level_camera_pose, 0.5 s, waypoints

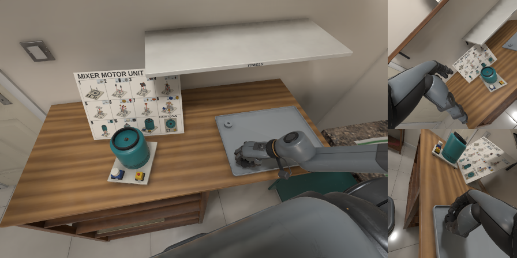R 206 641 305, 0 100 1, -88 -1 47, 22, tips 16 29 123, 25 67 124, 6 67 124, -13 42 57. L -423 107 137, -1 100 0, -1 0 -100, 96, tips 17 13 122, 29 -106 123, 6 -107 125, -18 -107 121. Base. Head -20 54. Camera 1590, 0 80 59, 100 0 0
R551660326500600501412499547022t500500500i500500500m500500500r500500500 L394527284499600500499500400096t500500500i500500500m500500500r500500500 B500500500 E500500

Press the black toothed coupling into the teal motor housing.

R531655326499600502417498556007t508544476i498477491m500476489 L394527285499600500499500400096
